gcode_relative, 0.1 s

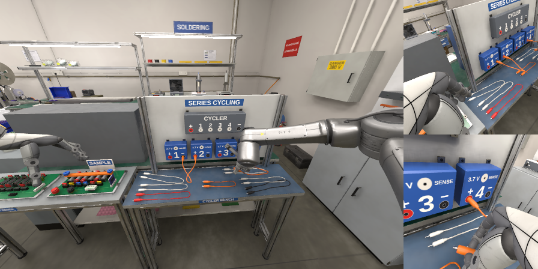R 667 -232 870, 26 25 -93, 60 -80 -5, 0, tips 18 41 121, 19 63 122, 7 48 68, -11 47 60. L 513 401 1059, -12 -32 -94, -94 34 1, 104, tips 9 10 133, 25 -112 135, 6 -113 135, -11 -113 131. Base. Camera 146 -6 1339, 90 -7 -44, -8 -100 0

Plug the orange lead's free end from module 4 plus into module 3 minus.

T1 G91 G1 X5.7 Y-0.1 Z4.1 A0.9 B-0.2 C-4.0 S0.0
T1 M100 (thumb) -0.3 -0.1 0.9
